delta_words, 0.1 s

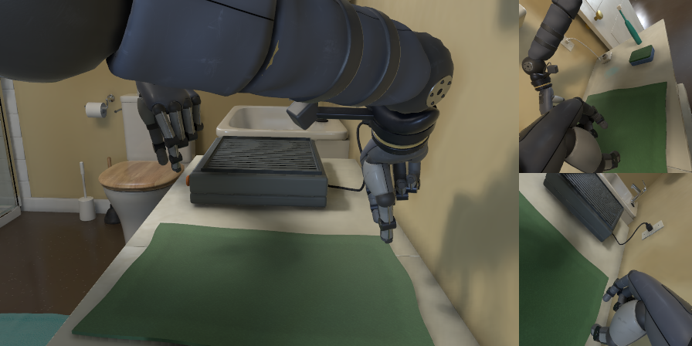R 163 215 489, 15 99 -1, 9 0 100, 24, tips 15 20 124, 16 74 125, 6 44 74, -10 41 66, -21 39 60. L -132 159 584, 12 99 -1, -53 7 85, 24, tips 15 -20 125, 15 -75 126, 6 -43 74, -10 -40 66, -21 -39 60. Camera 314, 0 29 96, 100 -1 0

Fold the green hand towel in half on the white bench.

R right 3 down 4 away 1 tipleft 1 open 1t500500500i500500500m500500500r500500500l501500500 L left 5 down 15 near 18 tipaway 1 cw 9t500500500i500500500m500500500r500500500l500500500
